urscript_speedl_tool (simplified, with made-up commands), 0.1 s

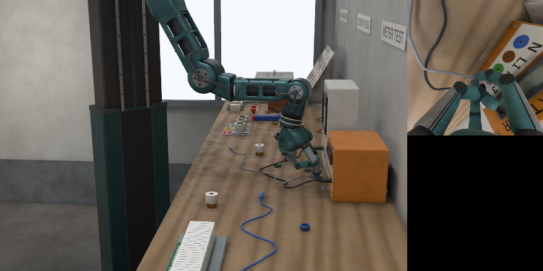R 296 493 1429, 47 88 -6, 87 -47 -12, 19, tips 0 30 106, 10 6 149, -11 6 150. Base. Camera 1398, 0 25 97, 100 2 0

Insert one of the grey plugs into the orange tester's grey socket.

speedl(in_tool([0.001, 0.017, 0.012, 0.00, 0.00, 0.00]), a=5)
rq_move(228)
set_thumb([0.000, 0.000, 0.000])
set_index([0.000, 0.000, 0.000])
set_middle([0.000, 0.000, 0.000])
set_base([0.000, 0.000, 0.00])
